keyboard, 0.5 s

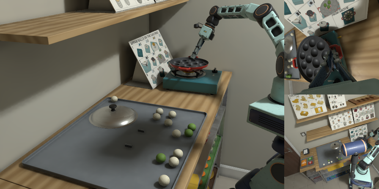R 303 444 1633, -47 87 -16, 33 35 88, 4. Base. Camera 595, -1 39 92, 100 2 0

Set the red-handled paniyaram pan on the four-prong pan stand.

> a1 r1 s3 i8 l1 z10
